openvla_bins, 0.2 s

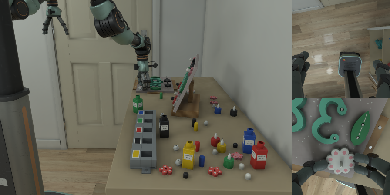R -16 -52 1358, 3 95 30, 33 28 -90, 47, tips 0 -33 131, 12 30 131, -12 31 131. L -543 -392 1520, 0 94 33, 97 8 -23, 126, tips 0 75 145, 12 -74 147, -12 -74 147. Base. Camera 420, 0 -94 -33

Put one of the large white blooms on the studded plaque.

128 128 128 128 128 128 107 128 127 130 128 130 131 128 130 131 128 128 128 128 128 128 255 128 128 128 128 128 128 128 128 128 128 128 128
